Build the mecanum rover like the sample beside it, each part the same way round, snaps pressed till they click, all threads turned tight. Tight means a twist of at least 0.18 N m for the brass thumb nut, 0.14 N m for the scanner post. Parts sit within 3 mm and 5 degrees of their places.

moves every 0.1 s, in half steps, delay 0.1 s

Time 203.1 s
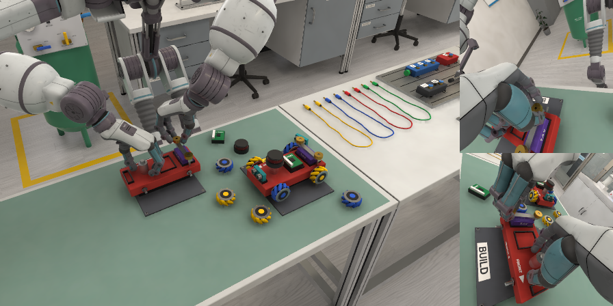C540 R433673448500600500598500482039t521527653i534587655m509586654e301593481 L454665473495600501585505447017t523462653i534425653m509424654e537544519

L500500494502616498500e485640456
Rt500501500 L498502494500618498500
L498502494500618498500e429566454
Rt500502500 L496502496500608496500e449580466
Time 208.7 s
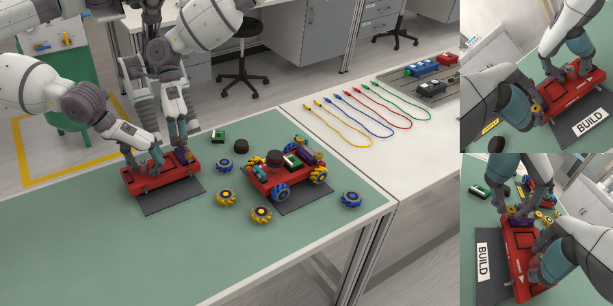C540 R433673448500600500598500482035t521530654i533587655m509586655e301593481 L454665473502600496482505598016t523462653i534426654m509424654e542547521

L504500496500606502500i499506498m500506498e568462564
L504500496500600502500t499487496e542454551
Rt501496501i501507501m500501500 L504500496500596504500
Rt501496501 L504500494502592504500
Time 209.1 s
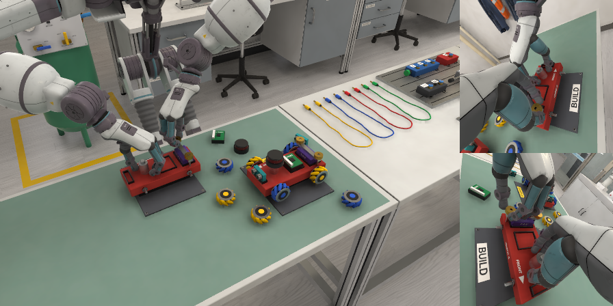C540 R433673448501600500598499482036t521530653i533586655m510587654e301593481 L454665473499600495554505584016t523462653i534426654m509424654e550538531

L504500492502590502500
Ri502507501 L502500492500590502500
L502500492500594502500e427466468
L502500492502600500500t498486496i499505498m500505498e429490460
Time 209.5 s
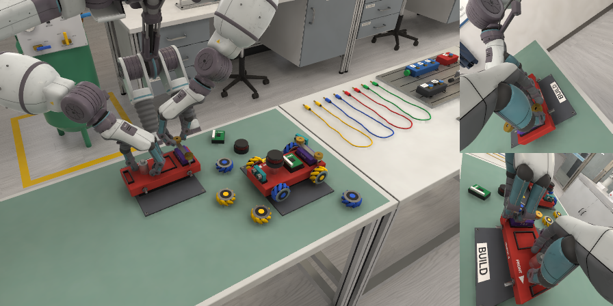C540 R433673448500600500598500482036t521530653i534586655m509587654e301593481 L455665473495600497595505532016t523463653i534427654m509425654e538527528

L502500492502602498500e427506454
Ri501508501m499500500 L500500492502602498500e433522452
L498500494502604500500e461554453
L498500494502606500500e493586458
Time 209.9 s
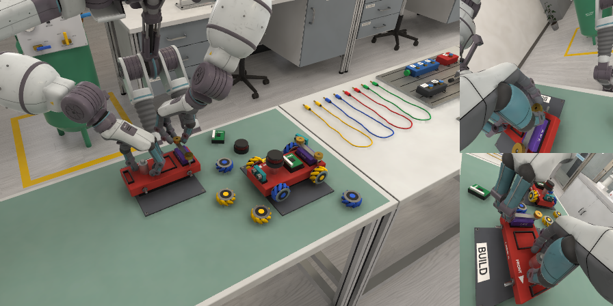C540 R433673448500600500598500482036t522530653i534587654m509587654e301593481 L455665473495600500590505458016t523462653i534426654m509424654e527532518

L498500494502608498500t497486496i499505499e505614458
Rt500495501e500506500 L498500494502614496500e501628460
L496502494500616496500e491636462
L496502494500618498500e483636467
